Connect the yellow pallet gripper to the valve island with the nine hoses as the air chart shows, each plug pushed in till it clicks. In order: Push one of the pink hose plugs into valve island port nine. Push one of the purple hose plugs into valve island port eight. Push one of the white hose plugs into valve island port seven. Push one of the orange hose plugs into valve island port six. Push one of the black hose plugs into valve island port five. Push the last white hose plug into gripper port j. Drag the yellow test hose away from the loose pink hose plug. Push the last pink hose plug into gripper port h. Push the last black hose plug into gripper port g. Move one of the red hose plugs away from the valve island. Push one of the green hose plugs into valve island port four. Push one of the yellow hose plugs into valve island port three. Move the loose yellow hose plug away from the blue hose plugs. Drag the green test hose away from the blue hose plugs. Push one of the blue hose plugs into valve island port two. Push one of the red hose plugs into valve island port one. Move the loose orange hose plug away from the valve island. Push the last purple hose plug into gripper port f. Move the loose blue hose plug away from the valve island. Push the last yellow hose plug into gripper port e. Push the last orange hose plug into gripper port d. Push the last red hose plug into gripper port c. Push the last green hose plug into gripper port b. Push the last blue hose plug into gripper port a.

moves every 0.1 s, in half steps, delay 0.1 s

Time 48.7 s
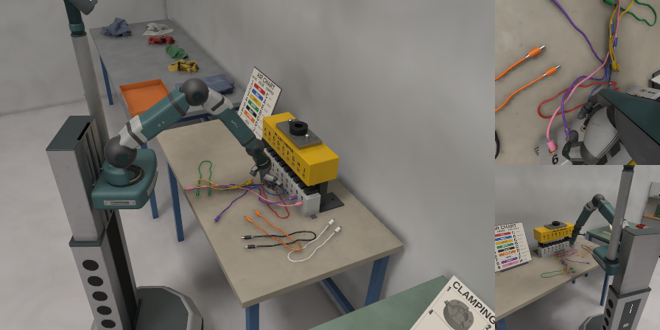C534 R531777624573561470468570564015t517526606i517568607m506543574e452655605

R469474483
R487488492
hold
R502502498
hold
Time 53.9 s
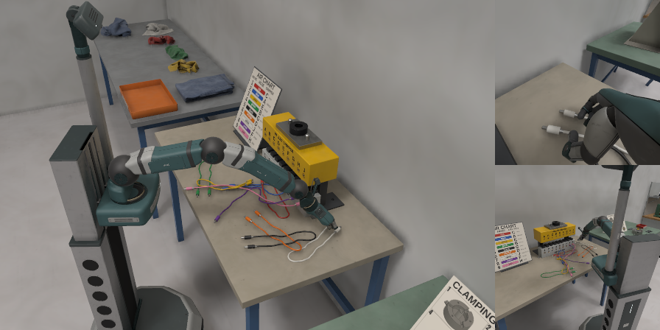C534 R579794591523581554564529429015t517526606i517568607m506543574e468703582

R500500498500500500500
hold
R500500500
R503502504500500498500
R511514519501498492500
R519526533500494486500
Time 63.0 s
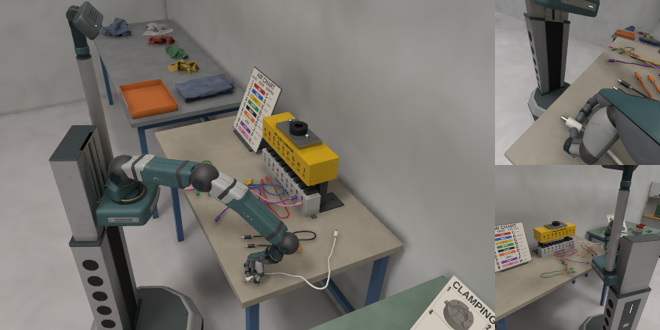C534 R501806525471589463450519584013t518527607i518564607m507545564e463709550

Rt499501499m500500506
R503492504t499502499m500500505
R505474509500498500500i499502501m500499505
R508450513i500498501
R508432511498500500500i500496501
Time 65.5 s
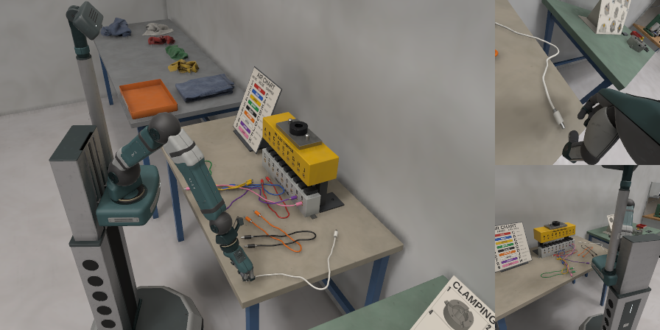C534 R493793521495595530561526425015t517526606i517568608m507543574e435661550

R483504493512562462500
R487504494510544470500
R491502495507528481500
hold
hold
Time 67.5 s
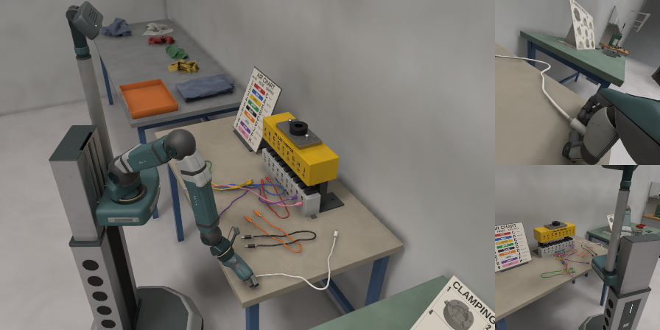C534 R502807525531593521556500417015t517526606i517568608m506543573e447675547

Rt500504500i500495500
Rt500503500i501496500
hold
Rt500502500
Rt500501499i500497498
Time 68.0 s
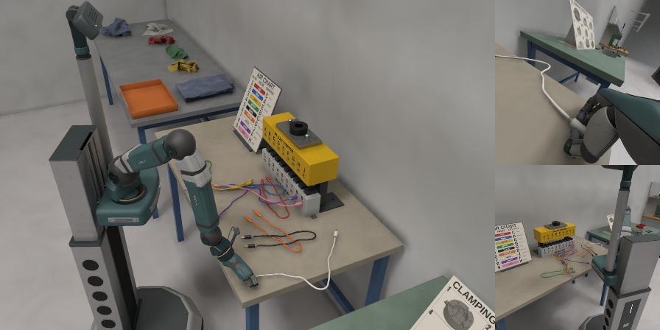C534 R502807525531593521556500417007t518530606i518561608m506543574e447675547

Rt501509496i502490495m500500498
R500502500500498502500t502515492i503485491m500500497
R500500502493488509500t501510495i502491495m500500497
R502500502486476516500t500508498i501493498m500500497
R504498499479464521500t499503500i500497500m500500497
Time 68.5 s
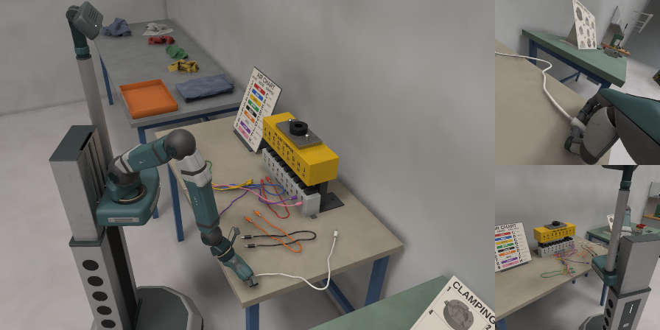C534 R502807525526595519561500421002t518534604i519558606m506544570e446674547

R502498500474454526500t500501500i500497499m500500497
R502500500469448525500t500499500i500498499m500500497
R502500502469448523500i500498499m500500497
R503500504467448519500m500500499
R502500502464446516500m500500501
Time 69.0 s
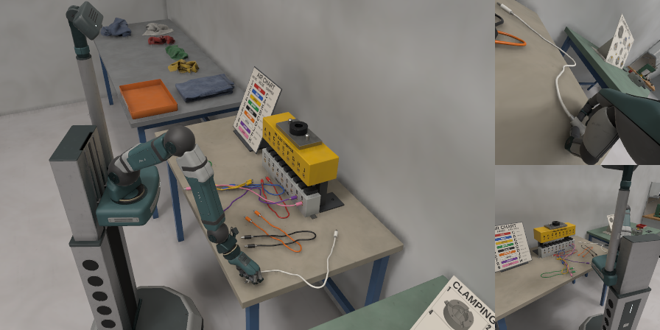C534 R501807524500600499589499454004t518532606i518559607m506544566e446673550

R500500502461446512500m500500502
R500500502461448508500
R501502504458450504500
R501502504456452501500
R500502502453456497500
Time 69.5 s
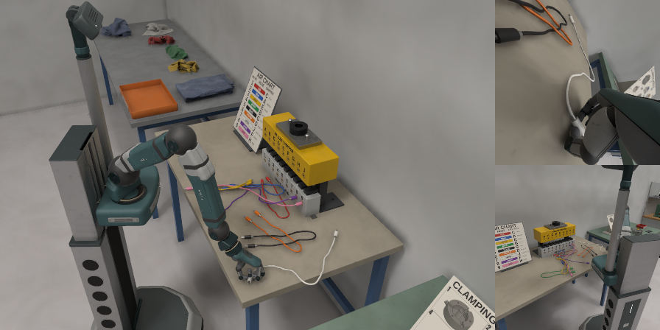C534 R502807523500594466600499496004t518532606i518559607m507544567e447673551

R498502502452460493500
R498504502458468492500
R498504502467476493500
R500504500481488497500
R500504500494496499500
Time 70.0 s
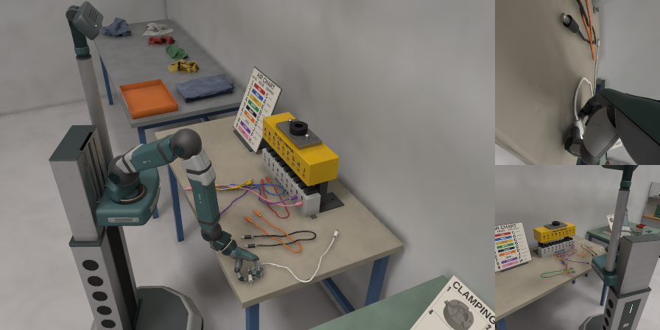C534 R502806523521573435595500531004t518532605i518559607m507544567e451678552

hold
hold
Rt500506498i501493497
Rt501513494i503487492
Rt502519490i504481488m500501498
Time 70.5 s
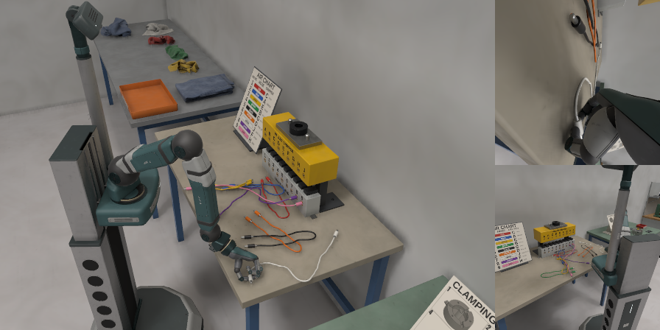C534 R502806523522572434595500531003t517533606i518558607m507544567e451678552

hold
R500488498t503520489i504481488m500500497
R498464498m500500497
R500446500t503518490i504483489
R500440500t502514493i503486492m500501498
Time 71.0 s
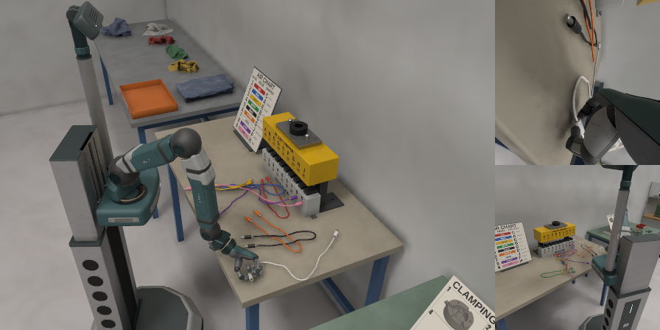C534 R502801523521572434595500531002t517534606i519557607m507544563e448672553

R500456500t501510495i502489494m500501498
R500480500t501508496i502491495
R500496500
Rm500500501
hold
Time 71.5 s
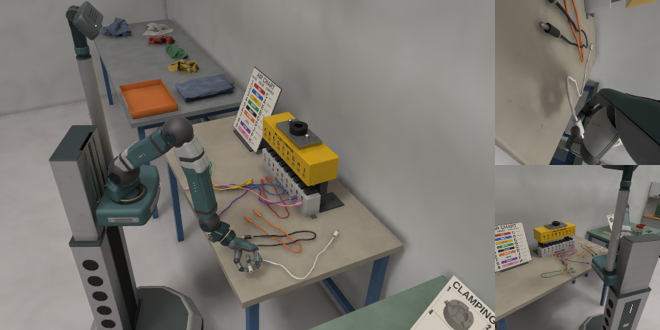C534 R502794523521572434595500531002t517534606i519558607m507545561e444668555

R504498512498496502500
R509496535495486507500
R516494566492474513500
R525490595487464518500
R532486616485454521500t502510495i502489494
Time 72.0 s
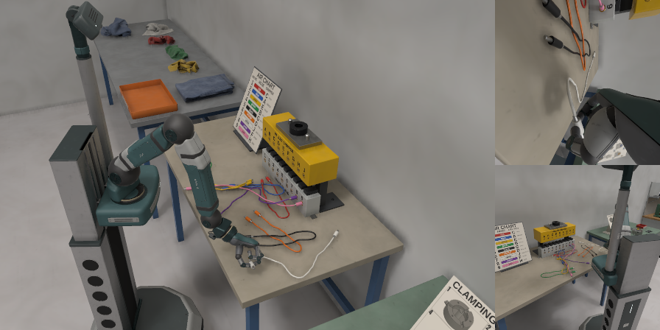C534 R504793530524571434591506540002t517534606i519558607m507545562e445666559

R534486630483448521500t502512494i502488493
R537484636481446521500t502514493i502486491
R538482638481444519500t502516491i500484489
R536480640481444519500t503518490i501483488
R536480640481444519500t504520488i504481487
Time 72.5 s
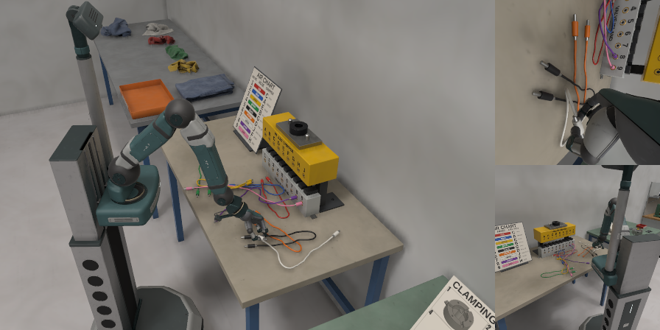C534 R515788566543565438557533575002t517534606i519557607m507545562e443660579

R536480640480446517500
R536480640480446515500
R536482640480446513500
R536484640480446513500
R536490640480448513500
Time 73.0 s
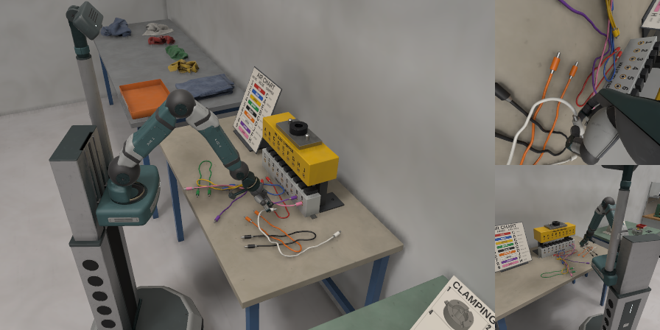C534 R524784597560562450515553584002t518534606i519557607m507545562e443661592

R535498636480450513500
R535512622483456509500
R537532595487468506500
R534548563492480503500
R528554536
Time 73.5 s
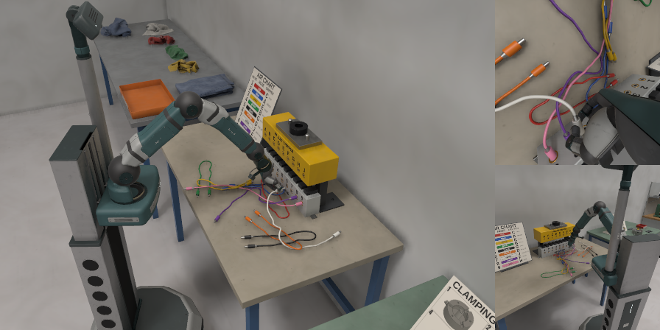C534 R536787631571562467475566571002t518534606i519557607m507545562e450674607

R517542518
R505520507
Rt502518490i504482488
Rt502514493i503486491m500500499
R500500500500500500500t501510496i502489494
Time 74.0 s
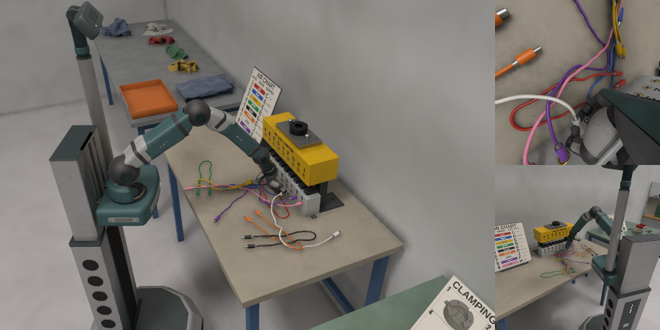C534 R539794635572562469473566570002t518534606i519557607m507545562e453679609

Rt501508496i502491495
hold
R502500500499500504500m500500501
R504500501494500513500
R509502503493498517500
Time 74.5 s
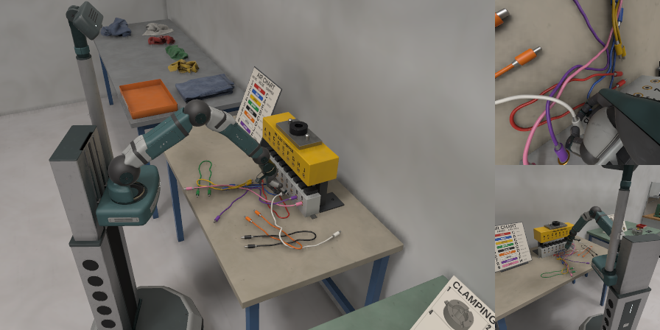C534 R539794635571563468472567569003t518534606i520557608m507545562e454680609

R509502505491498520500
R507502503494500515500
R502500502497500509500t502510496i501489494
Rt502509496i501490494
R500500498500500500500
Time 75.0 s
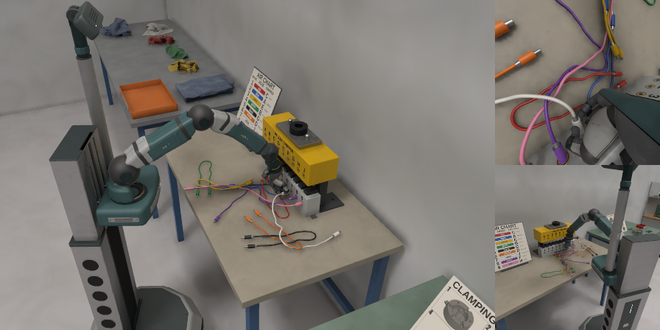C534 R540795635562570465463566565003t518534606i519557607m507545562e456685610

Ri502491495
hold
hold
R501500504503500491500
R503500508506502485500
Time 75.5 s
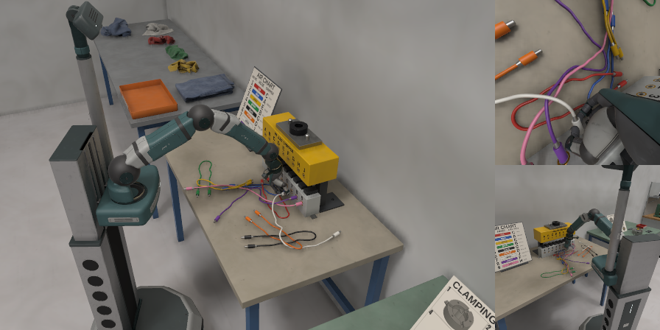C534 R541795635563569465463566565003t518534606i519557607m507545562e456684610

R505500507506502489500
R509500507
R511500504
R509498503
R509496503t501510495i501490494
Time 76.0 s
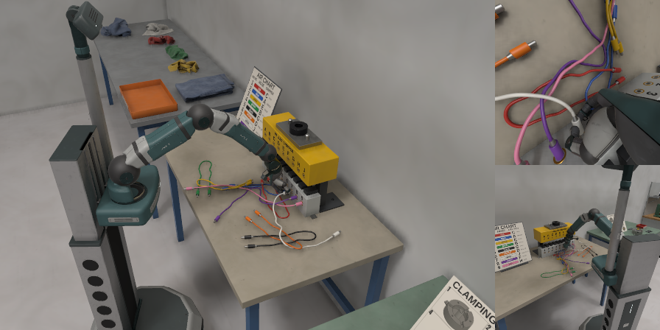C534 R543795637567566467468566568003t519534606i519557607m507545562e456684611

R508496501t501509496i501491495
Rt501511494i502489493
Rt502513493i503487492
Rt502515492i503485491
R504498501500500500500t503517491i504483489
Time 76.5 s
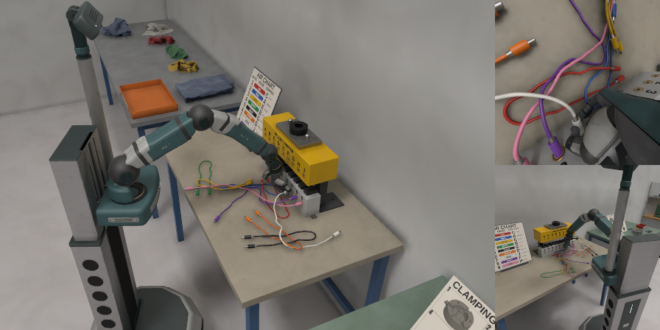C534 R543794637567566467468566568003t518534606i518557607m507545562e456685611

Rt503519489i504482487
R502498500t503520489i504481487
R502498500
R508498501
R513498504
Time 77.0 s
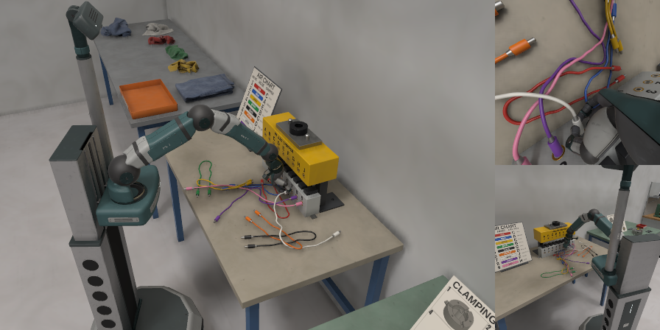C534 R544795637567566467468566567002t518535606i519558607m507545562e456685611

R517496507
R522494509
R524494508
R522494509
R520494509
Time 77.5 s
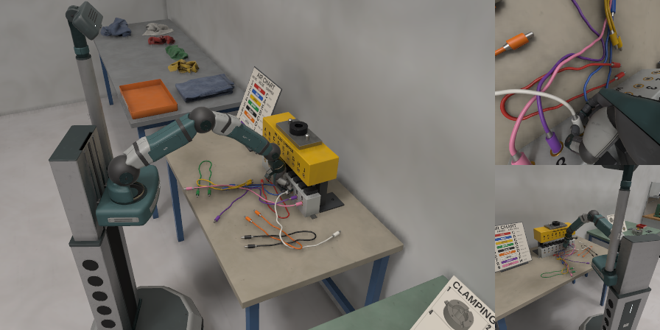C534 R546795638567567467467566567001t520535605i519558607m507545562e457688611

hold
R513494504
R506496501
R502496500
R500498500
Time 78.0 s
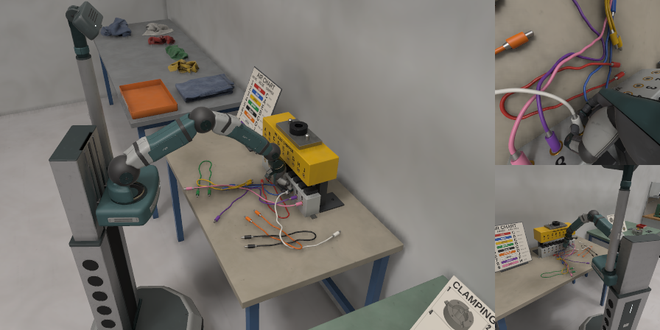C534 R546794638567566467467566567001t521535605i519558608m507545562e457687611

R500498500
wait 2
Rt500510495i502489494
Rt501500500i500499500
Rt500498500i500502500
Rt500496501i500504500
Rt498491501i499510499m500499503
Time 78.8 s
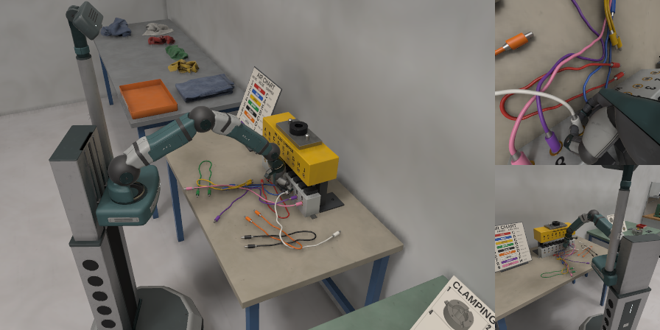C534 R546794638567566467468566568005t520533606i518561608m507545562e457687611

Rt497491501i499510499m500498507
Rt498496500i499506500m500498507
Ri500501500m500498506
R490492502500498500500i500499500m500499505
R475478508t499501500m500500505
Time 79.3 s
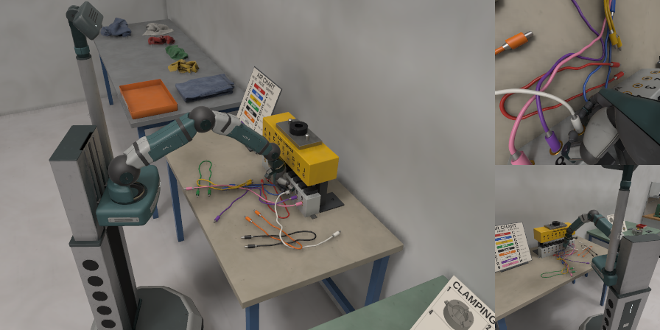C534 R545794638567566467467566567015t518526607i517569608m506542572e456686611

R458460504500498500500t499500500m500501503
R440448493500500502500
R441450483505520507500
R454464479511550519500
R470480476514576528500
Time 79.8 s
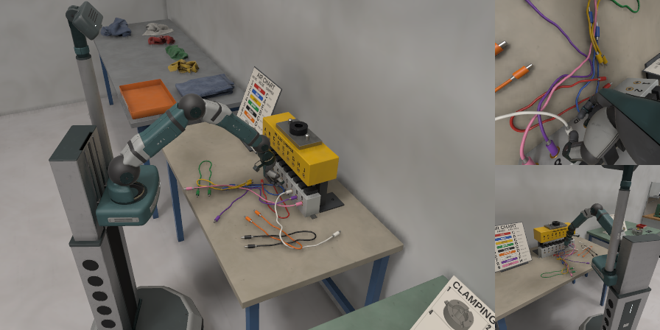C534 R532783636558571461475561575015t517526607i517568608m506543575e448672609

R480488477515590530500
R484494476513596530500
R486496474511600529500
R486500472506600527500
R487502470504600524500
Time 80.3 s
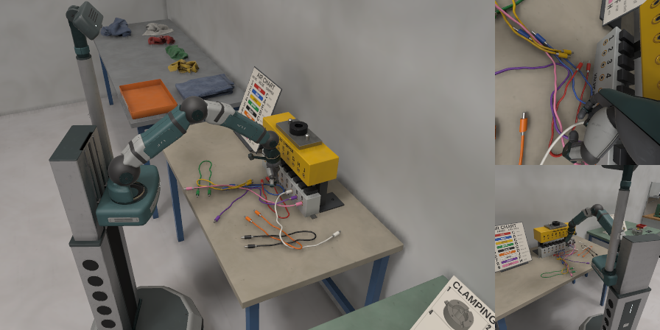C534 R525782629493584447531553579015t517526607i517568608m506543575e452676606

R485504470501602522500
R485504468497602521500
R483506468495600521500
R483506466491600520500
R481506467489600518500
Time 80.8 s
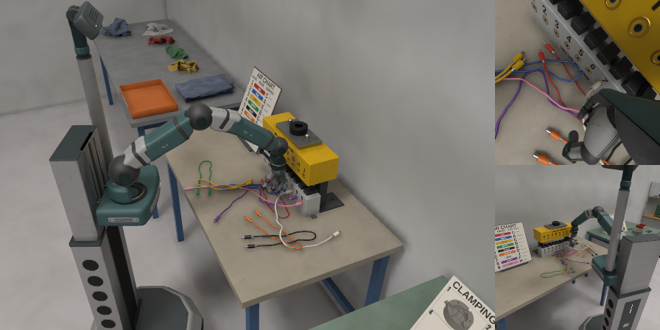C534 R518783622439576479572565526015t517526607i517568608m506543575e456680601

R478508465485602519500
R476510465483600519500
R474512466478598518500
R472512466476598516500
R471512468472598516500
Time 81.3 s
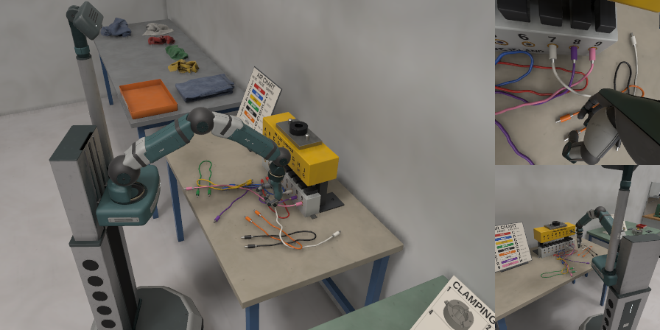C534 R512785614432567530550573452015t517526607i517568608m506543575e458680595

R469512468468596517500
R467510471464594518500
R465508473460594516500
R466506475456592517500
R468504477454586515500
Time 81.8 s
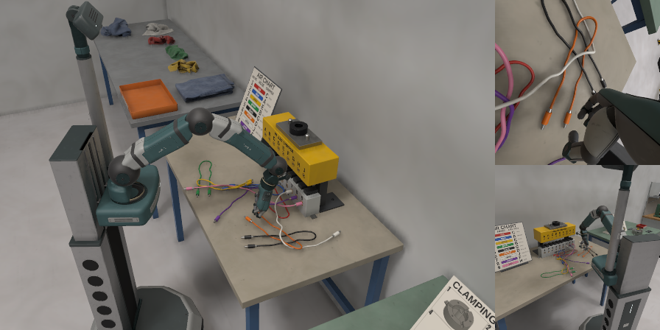C534 R504788606461574555478551417015t517526607i517568608m506543575e457678591

R471502480454578515500
R475500486457564513500
R480502491467548509500
R489502496479528505500
R496500499490512504500
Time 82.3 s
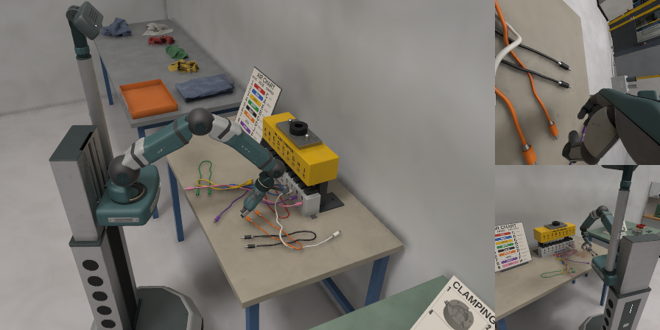C534 R499789602481588544433520429015t517526607i517568608m506543575e458679592

hold
hold
R499516506499496508500
R500532512499496518500
R501550518496494527500
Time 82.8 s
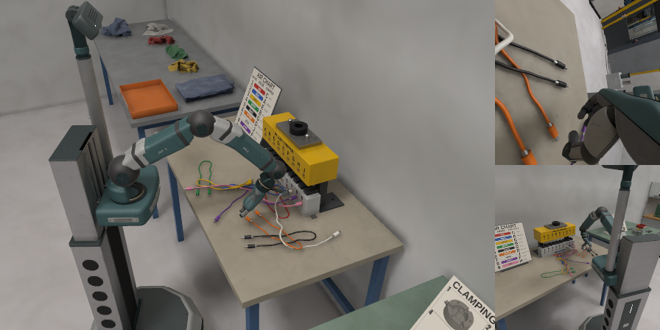C534 R498792603474587542432514428015t517526607i517568608m506543575e461684593

R499556520496494529500
R499552516497494523500
R500540510498496514500
R498522502
R500508498500500502500
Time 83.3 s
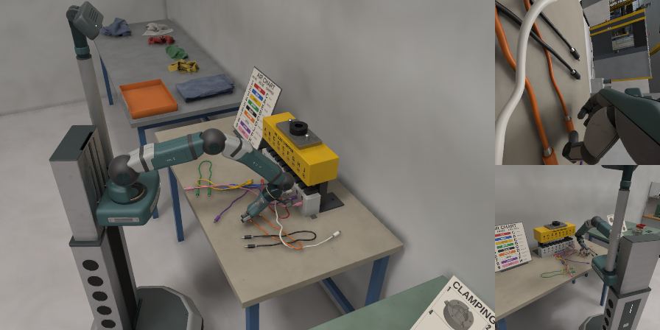C534 R498803607458582539433500426015t517526607i517568608m506543575e467702597

hold
hold
R500512500
R500522500498502498500
R500518500
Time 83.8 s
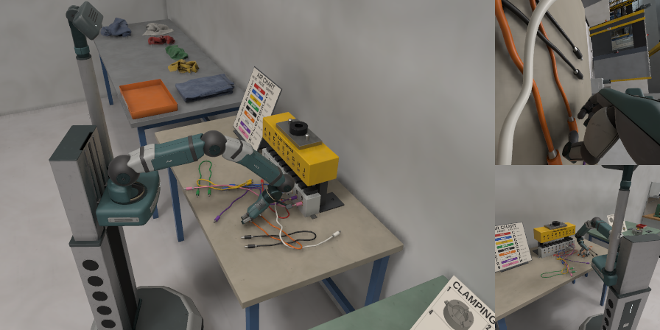C534 R498805606458582538433500426015t517526607i517568608m506543575e468705597

hold
hold
hold
Rt501505500i501495500
hold
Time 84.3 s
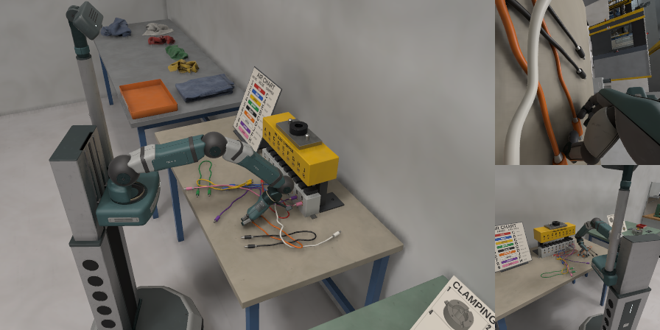C534 R498806606458582538432500426014t517526607i517567608m506543575e468706597

Ri500495500
Ri500495500
Rt500501500i500495500
Rt500502500i501495500
Rt500503500i501495500
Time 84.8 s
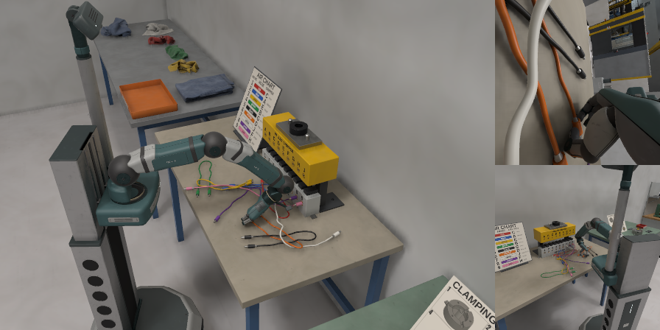C534 R498806606458582538432500426005t518531606i518560608m507543575e468706597

Rt500501500i500499500
Rt501506496i501494496m500500498
Rt502515491i503487491m500500497
R500496498t502516491i503486491m500500497
R500476498t501511495i502489495m500500497
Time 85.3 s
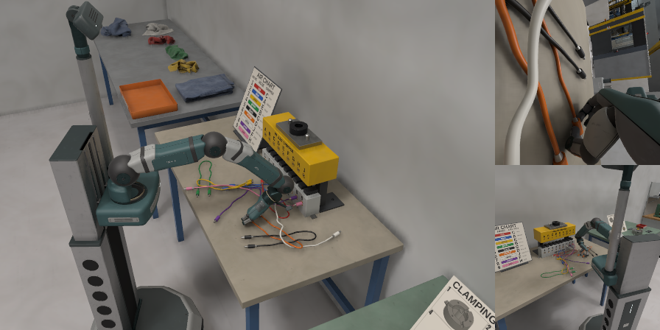C534 R498806606458582538432500426003t518533606i518558607m507543572e468706597

R500454500t500507496i501492496m500500497
R500442500m500500497
R500444500m500500497
R500466500
R500488500m500500497
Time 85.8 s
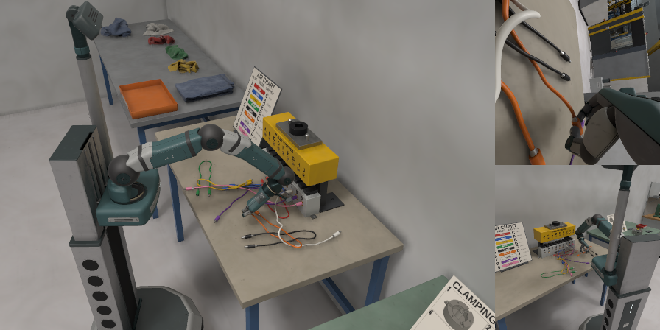C534 R498794606459583538432500426002t518533606i518558607m507543568e466697596

hold
Rm500500497
hold
hold
Rm500501499
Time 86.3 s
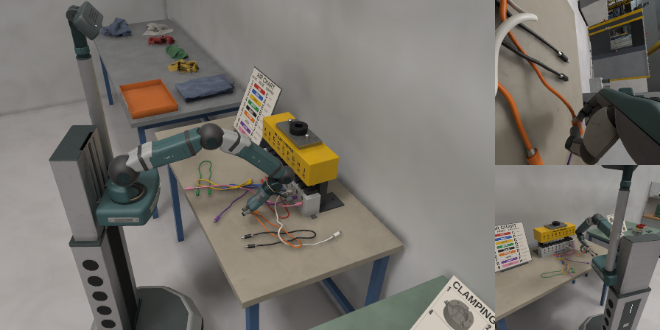C534 R498794606458582538432500426002t518533606i518558607m507543564e465697596

hold
R500498500502498500500
R505496503512490498500
R509492509526478496500
R517488516541462492500
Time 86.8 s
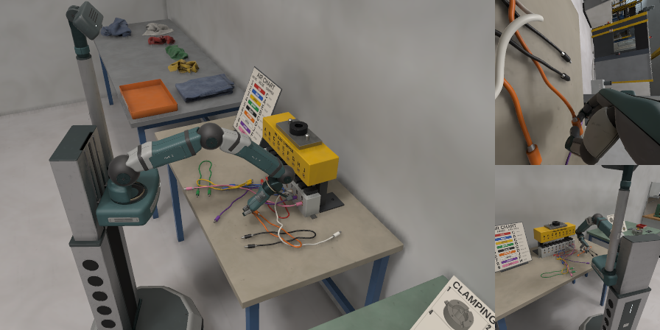C534 R498793607457580541436505423003t518533606i518558607m507544563e465696596

R523484519555448487500
R526482524561436487500
R528480526562428484500t500508495i502491495m500501499
R529482528560422485500
R529486530556420483500t500509495i502490494
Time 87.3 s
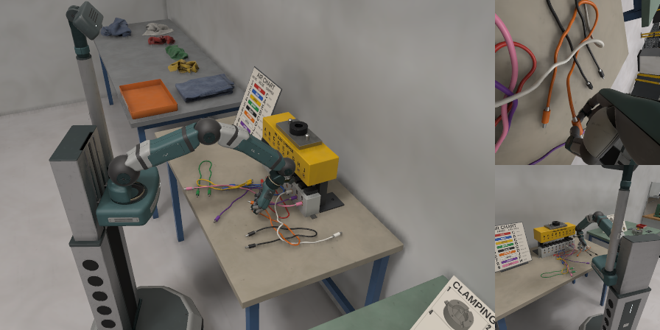C534 R505788614436560548493557418003t518533606i519558607m507545562e463691597

R529488532552416484500t500512493i502488492
R527488532548414482500t501514492i503486491
R525488531544412483500t501516491i503484490
R525486531540410482500t501518489i504483488
R523488533536410482500t501519488i504482487
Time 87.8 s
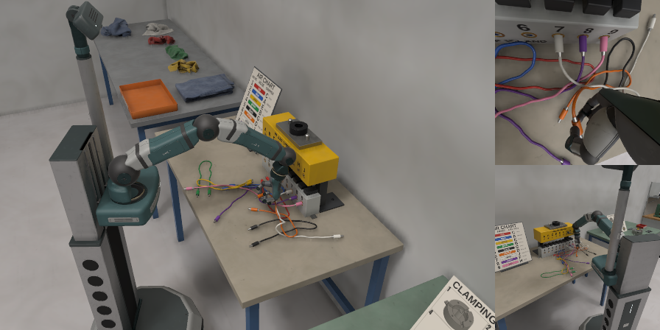C534 R510785621419556517548580463003t518533606i519558607m507545562e462690600

R521488533532408483500t502521487i504480486
R519490533527406482500i504480487
R517490532525406480500
R515492532521404480500
R515494530517404479500
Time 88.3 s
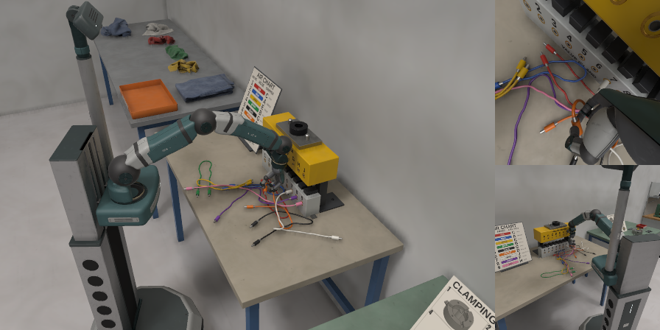C534 R517783629441572464560569542003t519534607i519558608m507545562e458685607

R513494530515404477500
R511496529510402476500
R511496529506402475500
R512498526504404473500
R510500525500406472500
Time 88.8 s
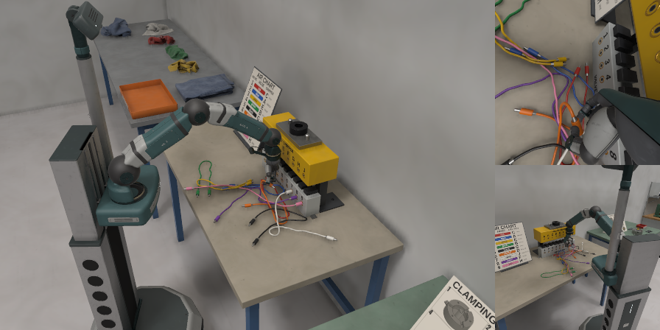C534 R523782636504583444514555582003t519534606i519558608m507545562e451677610

R510502525495406470500
R512504524493406469500
R514510522489412467500
R519528519490430473500
R525544518491452479500t501516491i503483489
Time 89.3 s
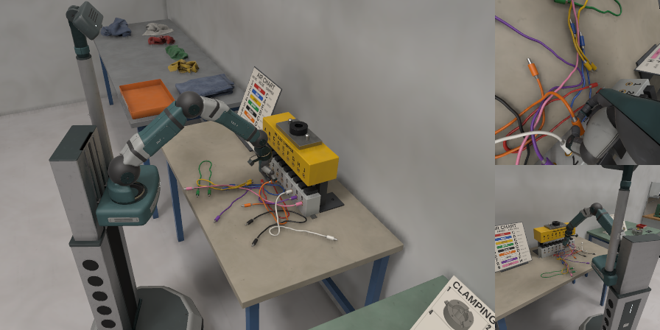C534 R528783642560572464469562572002t518534606i519557608m507545562e447672612

R527554516496476488500
R522550513499492496500t502518490i504482488
R513532506t502520488i504480486
Rt502518489i504481487
Rt501515492i503484490m500500499
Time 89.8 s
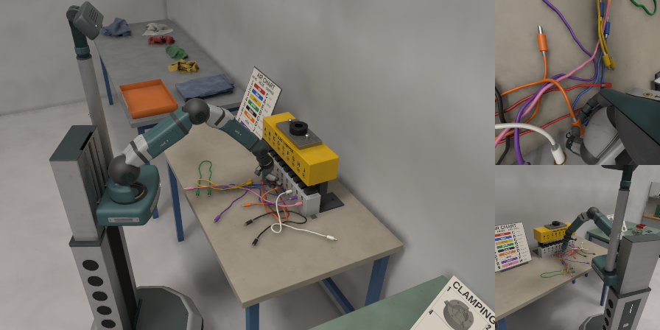C534 R534794646570566472462567564002t517534606i518558608m507545562e451680615

Rt501510495i503488493
Rt501508496i502490494
Ri499490494
Rm500500501
R502500502501504504500
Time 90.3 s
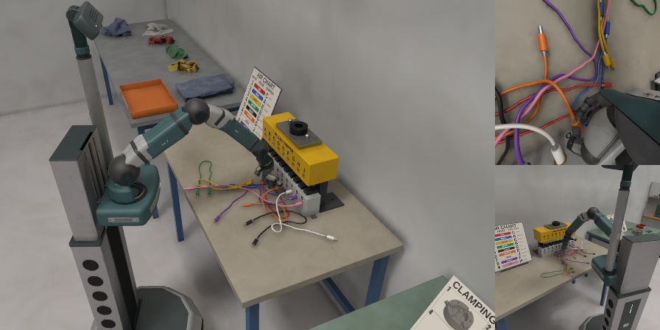C534 R534794646570566472463567565002t517534606i520558608m507545562e452680615

R506500501499510508500
R506500501500512510500
R506498501501512508500
hold
R500500500500502502500
